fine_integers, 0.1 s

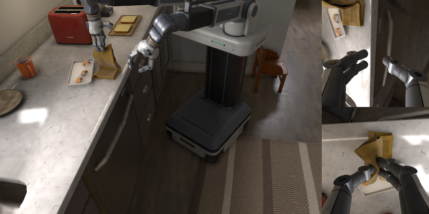R 674 -212 1062, -1 1 -100, 85 52 0, 0, tips 0 -7 145, 12 8 147, -12 10 147. L 667 21 1040, 29 -49 -82, -42 70 -57, 27, tips 0 22 145, 12 -21 146, -12 -21 146. Camera 1281 789 1682, -51 -53 -68, -67 74 -7
67436,-21209,106222,-15253,-27316,-49,0,0,-718,14547,1151,848,14703,-1151,970,14679,66733,2084,104021,-7607,27572,-8662,2663,0,2236,14547,1152,-2146,14649,-1152,-2127,14639

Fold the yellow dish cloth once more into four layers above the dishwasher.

67937,-20954,109276,-15318,-27440,-364,0,0,581,13928,1151,-292,14244,-1152,-128,14226,66730,2090,104024,-7607,27572,-8660,2643,0,2217,14543,1152,-2134,14642,-1151,-2170,14703
